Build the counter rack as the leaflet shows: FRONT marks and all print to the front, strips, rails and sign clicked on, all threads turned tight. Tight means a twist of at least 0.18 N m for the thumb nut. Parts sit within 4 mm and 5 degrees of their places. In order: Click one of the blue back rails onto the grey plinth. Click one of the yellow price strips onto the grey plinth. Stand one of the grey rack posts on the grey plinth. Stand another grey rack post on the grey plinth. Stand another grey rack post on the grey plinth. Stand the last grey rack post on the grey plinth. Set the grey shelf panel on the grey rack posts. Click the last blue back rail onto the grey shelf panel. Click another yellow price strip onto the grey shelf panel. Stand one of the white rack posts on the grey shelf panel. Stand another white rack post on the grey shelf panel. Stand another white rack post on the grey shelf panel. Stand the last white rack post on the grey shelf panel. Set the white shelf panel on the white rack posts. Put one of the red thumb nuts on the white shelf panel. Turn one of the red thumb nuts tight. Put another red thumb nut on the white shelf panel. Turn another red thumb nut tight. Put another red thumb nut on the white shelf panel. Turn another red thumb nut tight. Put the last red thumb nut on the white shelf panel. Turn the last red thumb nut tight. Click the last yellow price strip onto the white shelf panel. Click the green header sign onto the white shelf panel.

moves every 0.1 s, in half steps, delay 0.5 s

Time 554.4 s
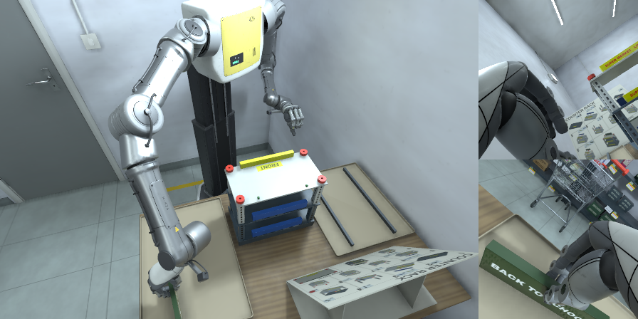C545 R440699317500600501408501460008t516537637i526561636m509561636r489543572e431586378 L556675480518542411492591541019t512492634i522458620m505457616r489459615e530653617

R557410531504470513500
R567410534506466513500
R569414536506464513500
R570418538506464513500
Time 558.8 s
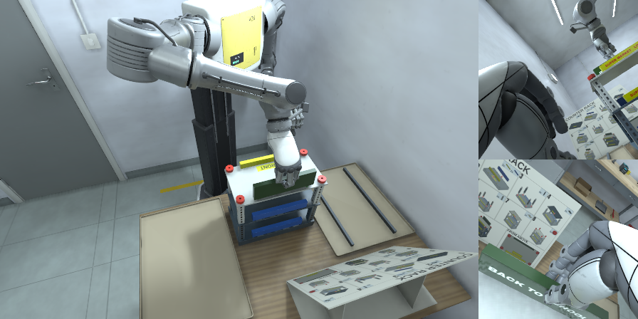C545 R526634371498600506522506403008t516536637i527560636m509561636r489543572e444545379 L556675480518542411492591541019t512492634i522458620m505457616r489459615e530653617

R499508502
hold
hold
R499498502
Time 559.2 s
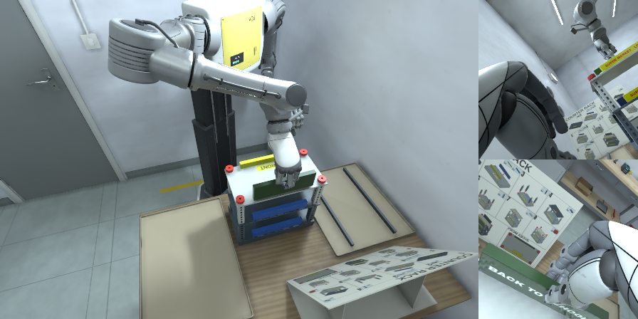C545 R526635370497600506523507403008t516536637i527560636m509561636r489543572e444545379 L556675480518542411492591541019t512492634i522458620m505457616r489459615e530653617

hold
hold
hold
hold
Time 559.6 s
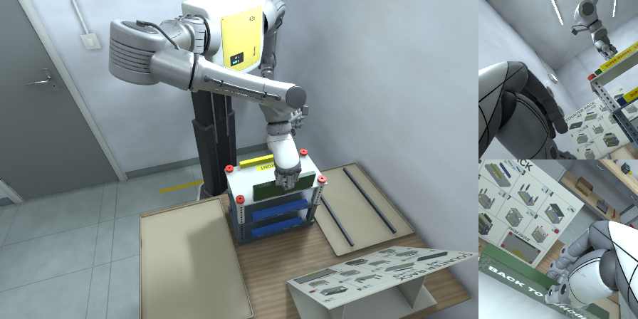C545 R526636370497600506523506403008t516536637i527560636m509561636r489543572e444546379 L556675480518542411492591541019t512492634i522458620m505457616r489459615e530653617

hold
R499504502t503520494i498493498m497492497r500500499
R499510502t506541482i495483493m496482491r500500497
R499516502t509558466i493473486m496474484
R499522502t510562460i493470484m497470481r500500497
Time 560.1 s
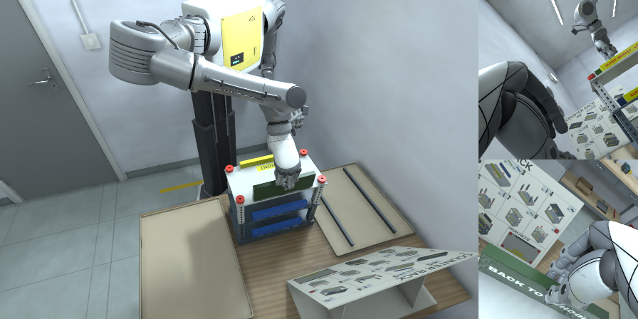C545 R526636370497600506523507403008t516536637i527560636m509561636r489543572e444546379 L556675480518542411492591541019t512492634i522458620m505457616r489459615e530653617

R498526501t510561460r500500497
R496528501t510561460r500500497
R496530501t510561460r500500497
R496528501t510561460r500500497
R496520501t510561460r500501497
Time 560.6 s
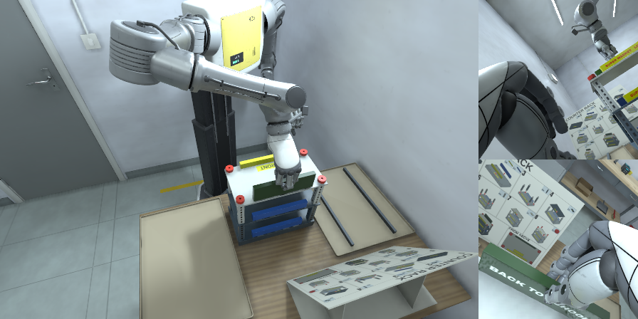C545 R526636371497600506523506403007t516537637i525560636m507561636r489543569e445546378 L556675480518542411492591541019t512492634i522458620m505457616r489459615e530653617

R496514501t510561460r500501497
R496506501t510561460
R496500501t510561460r500501498
R497500503t510561460
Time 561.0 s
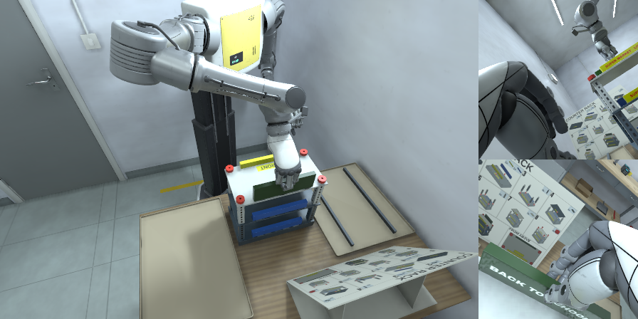C545 R527637371498600505523506403007t516537636i526560636m507561636r490544565e445547378 L556675480518542411492591541019t512492634i522458620m505457616r489459615e530653617

R497500503t510561460r499502499
Rt510561460
Rt510561460
Rt506544479i498489495m499489494
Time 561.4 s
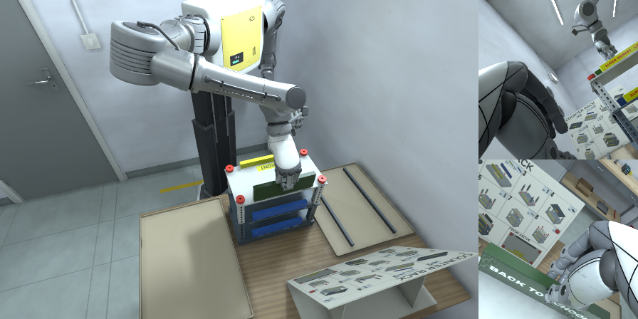C545 R527637371497600506523506403007t516537636i526560636m507561636r489545562e445547378 L556675480518542411492591541019t512492634i522458620m505457616r489459615e530653617

Rt499505497i499511501m500511499
Rt497482498m499511499
Rt497482497i496511500m499511498
Rt497479497i499507500m500507500
Rt499493500i501502499m501501501
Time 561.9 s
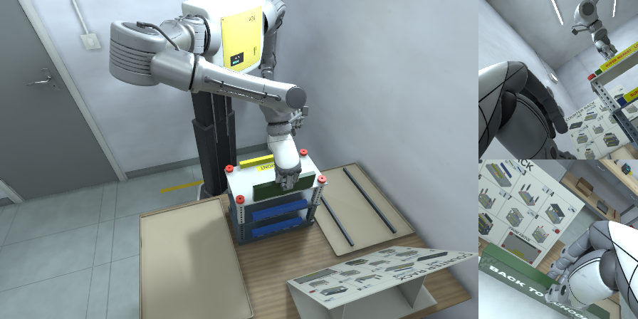C545 R526636371497600506523506403007t516537636i526560636m507561636r489547560e444546378 L556675480518542411492591541019t512492634i522458620m505457616r489459615e530653617

Rt500504501i502498499m501498501
Rt501509502i501498499m500497500
Rt501509501
Rt501505500
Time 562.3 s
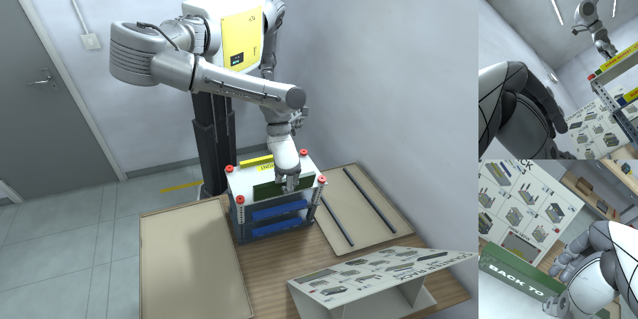C545 R526637371497600506523507403033t514524634i524572637m506574635r489547560e444547378 L556675480518542411492591541019t512492634i522458620m505457616r489459615e530653617

hold
hold
R499484502t500497500i500504500m500503500r501497511
R499466502t499493500i500507500m500507500
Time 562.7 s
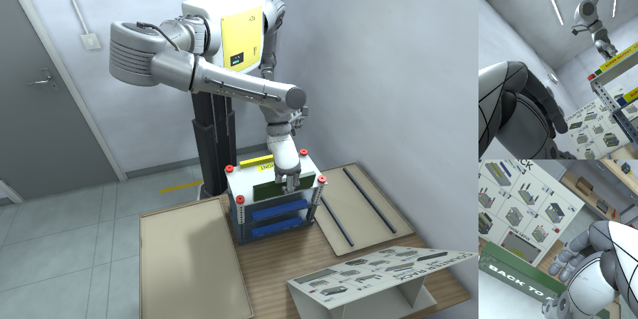C545 R526637371497600506523507403031t514525634i525572636m507573635r489547560e444546378 L556675480518542411492591541019t512492634i522458620m505457616r489459615e530653617

R499448502t498491500i500510500m500510500r501497508
R499434504t498490500i500511500m500511500r500500503
R499420502t498490500i500510500m500510500
R501412502
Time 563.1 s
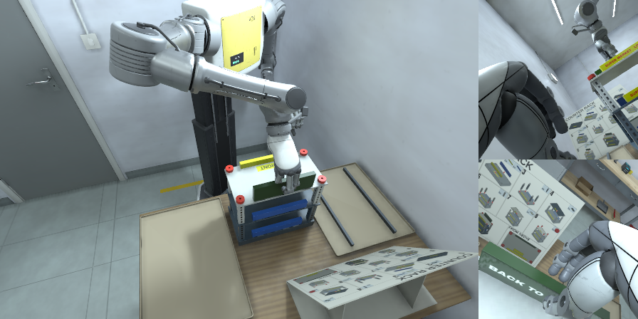C545 R526637371497600506523507403027t515529634i525572636m507573635r489546561e444546378 L556675480518542411492591541019t512492634i522458620m505457616r489459615e530653617

R501410502e486462515
R499416504
R499428504
R499444502
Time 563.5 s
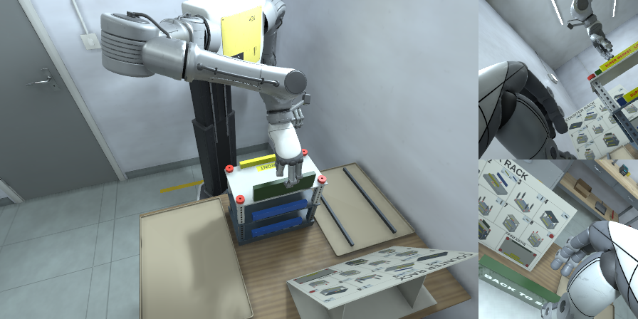C545 R526625371497600506523506403050t513518634i525584636m507584635r490543571e441543380 L556675480518542411492591541019t512492634i522458620m505457616r489459615e530653617

R501468502
R501486502
hold
hold
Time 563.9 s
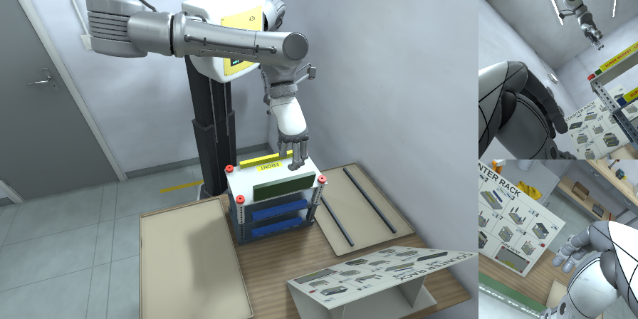C545 R526607371497600506523506403060t512513634i525589636m507589635r489544572e437535383 L556675480518542411492591541019t512492634i522458620m505457616r489459615e530653617

hold
hold
R497500503
hold
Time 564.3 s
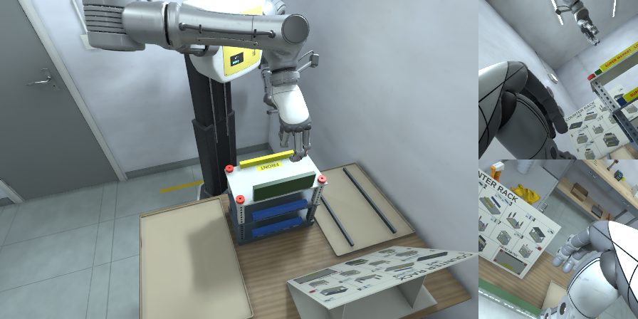C545 R526602371497600506523507403060t512513634i525589636m507589635r489544572e436533384 L556675480518542411492591541019t512492634i522458620m505457616r489459615e530653617

hold
hold
hold
hold
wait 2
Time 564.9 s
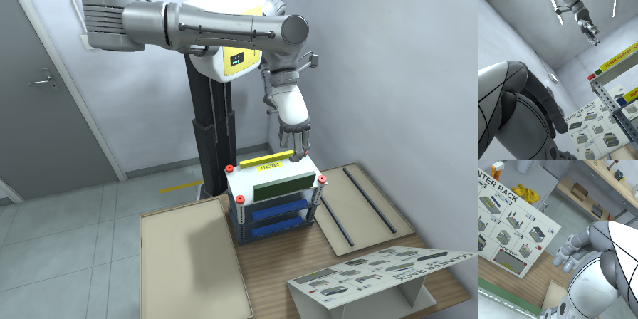C545 R526602371497600506523507403060t512513634i525589636m507589635r489544572e436533384 L556675480518542411492591541019t512492634i522458620m505457616r489459615e530653617

hold
hold
hold
hold
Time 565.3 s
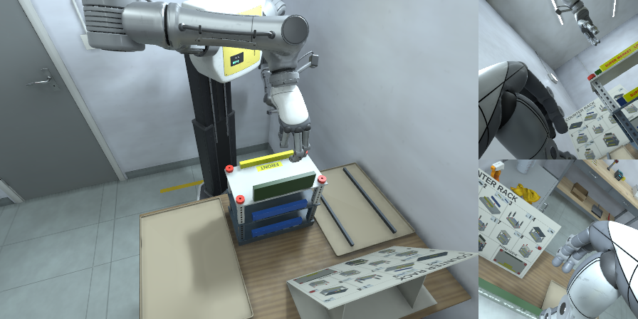C545 R526602371497600506523507403060t512513634i525589636m507589635r489544572e436533384 L556675480518542411492591541019t512492634i522458620m505457616r489459615e530653617

hold
hold
hold
hold
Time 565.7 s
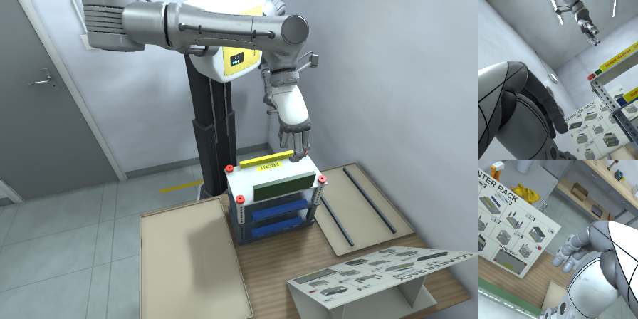C545 R526602371497600506523507403060t512513634i525589636m507589635r489544572e436533384 L556675480518542411492591541019t512492634i522458620m505457616r489459615e530653617

done
